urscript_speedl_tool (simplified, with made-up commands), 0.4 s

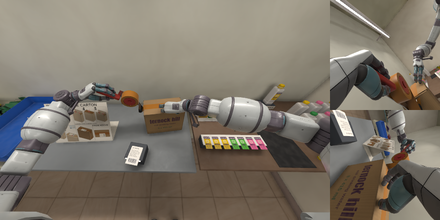R 27 522 517, -12 72 68, -99 -14 -2, 40, tips 21 28 153, 34 88 154, 9 88 154. L -328 420 537, 84 47 27, -48 88 -4, 16, tips 19 -37 153, 34 -71 154, 9 -75 156. Base. Head 0 46. Camera 1533, 0 72 70, 100 0 0

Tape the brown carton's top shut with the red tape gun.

right: speedl(in_tool([0.000, 0.000, 0.000, 0.00, 0.00, 0.00]), a=5)
right: rq_move(168)
right: set_thumb([0.000, 0.000, 0.000])
right: set_index([0.000, 0.000, 0.000])
right: set_middle([0.000, 0.000, 0.000])
left: speedl(in_tool([0.007, -0.030, 0.040, 0.00, 0.00, 0.00]), a=5)
left: rq_move(254)
left: set_thumb([0.000, 0.000, 0.000])
left: set_index([0.000, 0.000, 0.000])
left: set_middle([0.000, 0.000, 0.000])
set_base([0.000, 0.000, 0.000])
set_head([0.00, 0.00])
